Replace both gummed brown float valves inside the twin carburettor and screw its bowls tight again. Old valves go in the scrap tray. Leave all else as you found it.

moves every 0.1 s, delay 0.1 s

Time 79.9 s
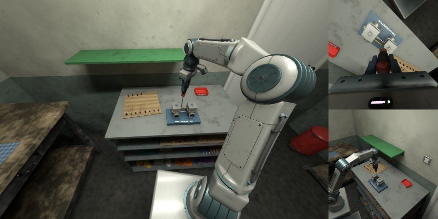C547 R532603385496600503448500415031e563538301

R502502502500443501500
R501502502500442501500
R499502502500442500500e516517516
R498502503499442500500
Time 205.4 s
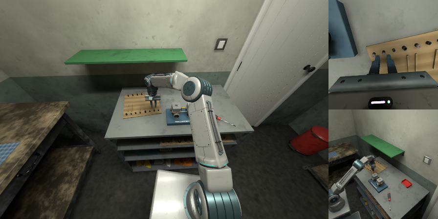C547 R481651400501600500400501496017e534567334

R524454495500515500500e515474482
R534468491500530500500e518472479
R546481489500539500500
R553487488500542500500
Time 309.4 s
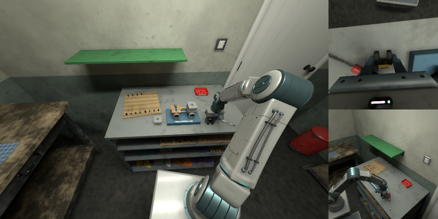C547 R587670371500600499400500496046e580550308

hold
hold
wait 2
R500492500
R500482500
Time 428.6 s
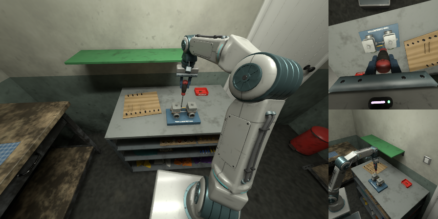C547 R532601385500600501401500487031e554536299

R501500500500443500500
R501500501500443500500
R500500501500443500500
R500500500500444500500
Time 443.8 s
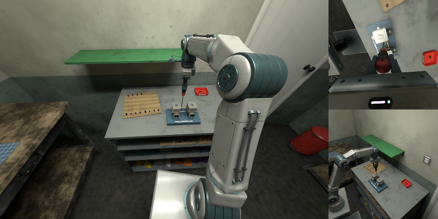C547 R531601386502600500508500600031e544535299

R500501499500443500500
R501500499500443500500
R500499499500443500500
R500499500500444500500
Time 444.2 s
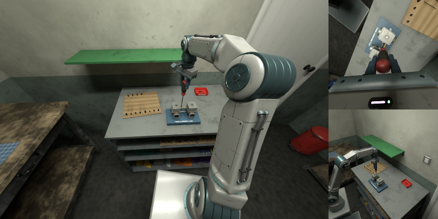C547 R531601385501600501424500565031e550535299

R501500500500444500500
R501500499500443500500
R501500500500443500500e513503503
R501499500500443500500
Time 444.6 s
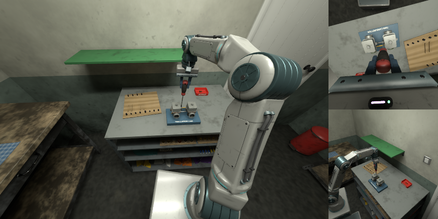C547 R532601385500600501400500498031e552535299

R502500501500443500500
R501499501500443500500
R501499501500443500500
R500500501500444500500e515507506
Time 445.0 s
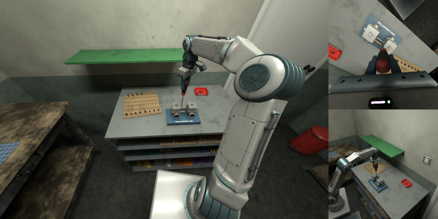C547 R532601386499600500443499418031e559538301

R500500501500444500500
R500500501500443500500
R499500501500443500500
R499500500501443500500e515509507
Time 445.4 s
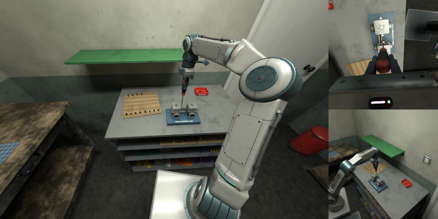C547 R532601386499600499523499403031e565541304

R500500499501443500500
R500500500500443500500
R499499500500444500500
R499500501500444500500
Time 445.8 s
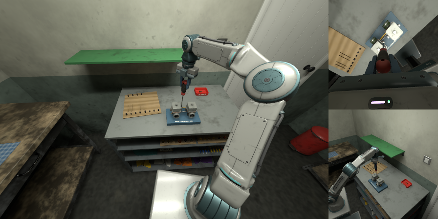C547 R531601386499600499582500443031e569544307

R500500500500443500500e514515512
R499500500500443500500
R499500500500447500500
R499501500500467500500
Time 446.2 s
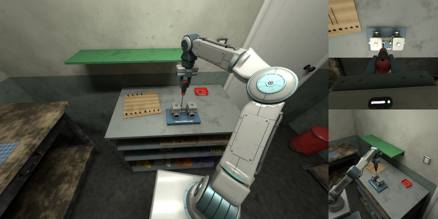C547 R531601386500600499597500523031e575550311

R500504500500488500500
R500505500
R500503499
R501501498500500500500
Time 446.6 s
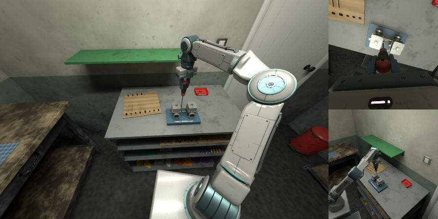C547 R531602386501600499591500541031e577552312

R501501497
R502501497
R502501496
R502501496
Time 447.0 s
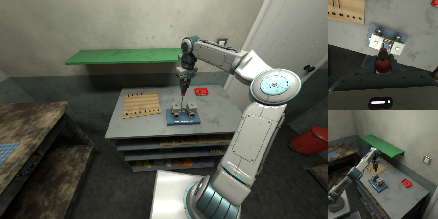C547 R531602385500600500591500542031e578551311

R501501496
R502501496
hold
R500502500
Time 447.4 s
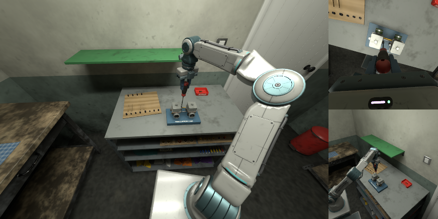C547 R532602384500600501591500542031e579551309

R498503504497500499500
R498503504
hold
hold
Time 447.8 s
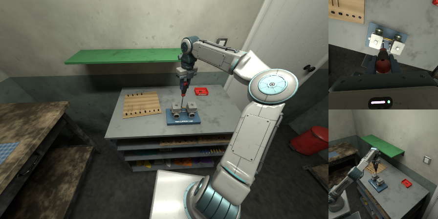C547 R531603386501600498591500542031e577552312

R500501501500523500500
R500501500500547500500
R501501500500558500500e490487491
R501501500500558500500
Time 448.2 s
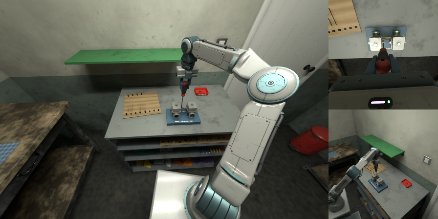C547 R531603386500600498600500499031e575549310

R500501500500558500500
R499501500500558499500
R500501499500558500500
R500501500500557500500
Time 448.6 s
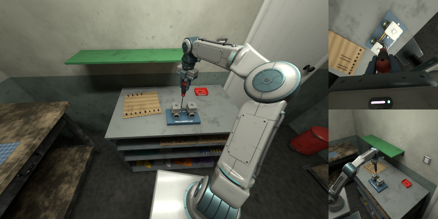C547 R532603386499600499556500417031e568543305

R500501500500557500500e488492493
R500501499500558500500
R500501500500558500500
R499501500500557500500
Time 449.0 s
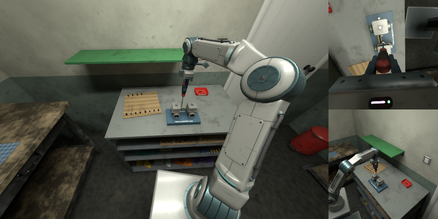C547 R532603385498600500485500401031e564540303

R500501501499557500500
R499501500500558500500
R499501500500558500500
R499501500500558500500
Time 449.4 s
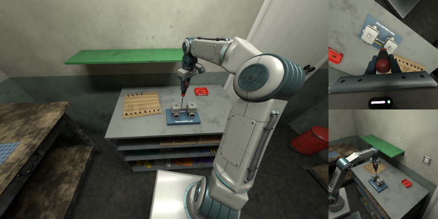C547 R532603385499600501411500455031e555536300

R499501501500557500500e491498498
R499501501500557500500
R499501501500558500500
R500501501500558500500
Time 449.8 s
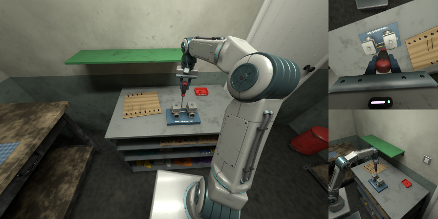C547 R531603385501600501404500527031e552536300

R500501499501558500500
R500501500501558500500
R500501501500557500500
R500501503499557500500
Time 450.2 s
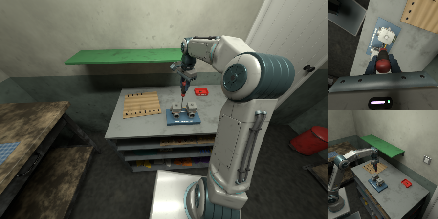C547 R531603385501600501457500590031e548535299

R500501501500558500500e495501502
R499501500501558499500
R501501499501557500500
R501501501500557500500
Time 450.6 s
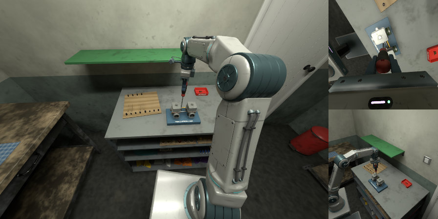C547 R531603386502600499539500592031e545535300

R500501501500558500500
R501501500500553500500
R501497500500529500500
R500493500500501500500
